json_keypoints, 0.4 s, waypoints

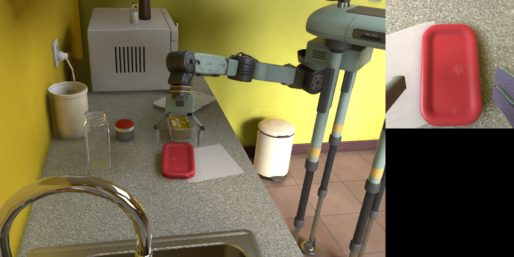R 330 748 58, -27 35 -90, 79 61 0, 113. Camera -315 1574 647, 52 -72 -46, -80 -60 4
{"arm": {"points": [362.0, 706.1, 165.6, 277.3, 707.1, 57.7, 383.0, 788.1, 57.6]}}

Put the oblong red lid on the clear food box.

{"arm": {"points": [360.3, 710.8, 152.8, 276.5, 711.7, 45.0, 379.0, 792.0, 44.7]}}
